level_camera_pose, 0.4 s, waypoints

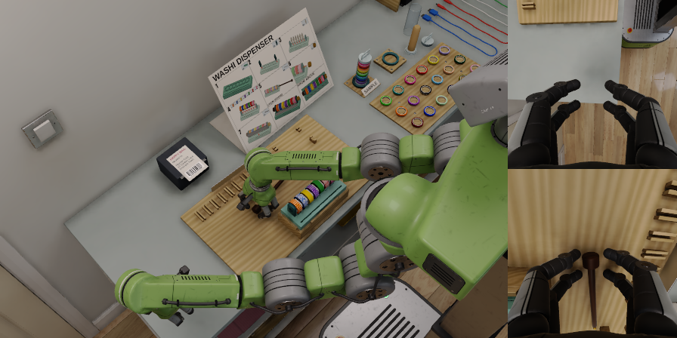R -56 1433 774, -8 100 5, -78 -9 62, 33, tips 18 -24 147, 18 24 147, -18 25 147, -18 -24 147. L -254 1287 433, 12 97 23, 68 9 -73, 35, tips 18 25 146, 18 -26 146, -18 -27 147, -18 26 146. Base. Camera 1462, -4 84 54, 100 5 0
R486858444492600505422491562033t500500500i500500500m500500500r500500500 L437822358512597523568509427035t500500500i500500500m500500500r500500500 B500500500

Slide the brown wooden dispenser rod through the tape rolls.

R491858449492600502421493561034t500499501 Li500499500m500499500
